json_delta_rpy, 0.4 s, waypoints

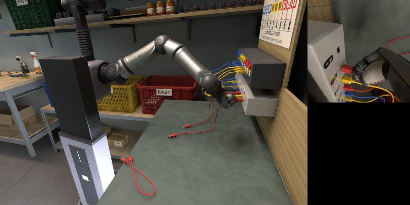R 198 -729 187, 82 -57 -10, -2 14 -99, 0, tips 11 34 103, 13 49 106, 5 37 60, -9 34 54. Base. Camera -647 -759 521, 81 45 -39, 45 -89 -7

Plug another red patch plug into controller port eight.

{"arm": {"position": {"x": 3.9, "y": -13.4, "z": 0.5}, "rotation": {"roll": -0.4, "pitch": -0.1, "yaw": -0.3}, "grip": 0.01, "thumb": {"thumb_x": 2.9, "thumb_y": 15.2, "thumb_z": -6.1}, "index": {"index_x": 4.0, "index_y": -21.5, "index_z": -9.4}, "middle": {"middle_x": 0.0, "middle_y": 0.1, "middle_z": -4.2}, "ring": {"ring_x": 0.0, "ring_y": -0.1, "ring_z": -3.0}}, "base": {"forward": 0.0, "left": 0.1, "turn_left": 0.0}}
